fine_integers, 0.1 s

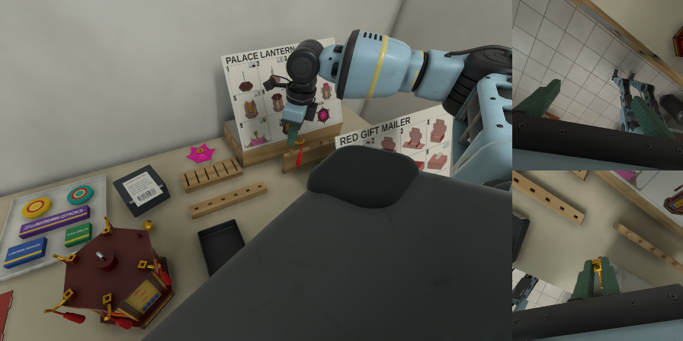R 414 -486 990, 3 1 -100, 40 -92 0, 13. L 279 403 1148, 1 0 -100, 0 -100 0, 110. Base. Head -45 46. Camera 124 -57 1394, 49 -49 -72, -71 -71 0
41364,-48609,98975,-30702,-6467,-474,1252,27932,40258,114751,-31375,-31,-87,11000,0,0,0,-7846,8085

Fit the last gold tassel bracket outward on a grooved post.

42078,-42540,99175,-29845,-9348,-390,883,27936,40265,114703,-31379,-30,-77,11000,-2,-3,-1,-7844,8085
